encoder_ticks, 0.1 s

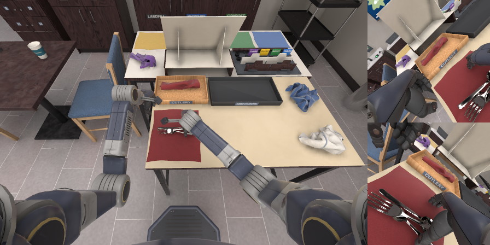R joints 2 29 -47 69 -6 -62 47, 548 -9 17, 0 0 -100, 100 1 0, 94, tips 15 -7 125, 21 102 125, 4 101 125, -12 102 121, -28 101 104. L joints 1 27 -5 81 7 -72 -8, 588 158 108, 0 0 -100, -98 20 0, 37, tips 15 -21 125, 21 -73 125, 4 -73 125, -13 -73 122, -27 -76 109. Torso joints 708. Base. Head 0 56. Camera 105 0 707, 56 0 -83, 0 -100 0
2067,2372,1516,2835,1978,1339,2587,94,15,-7,125,21,102,125,4,101,125,-12,102,121,-28,101,104,2064,2357,1991,2974,2133,1232,1961,37,15,-21,125,21,-73,125,4,-73,125,-13,-73,122,-27,-76,109,708,0,0,2048,2048,2686

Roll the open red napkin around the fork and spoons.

2072,2371,1516,2845,1983,1334,2575,90,15,-5,124,21,99,125,4,99,125,-12,99,121,-28,100,105,2063,2359,1991,2970,2133,1235,1962,37,15,-21,125,21,-72,125,4,-73,125,-13,-74,122,-27,-76,109,708,0,0,2048,2047,2686
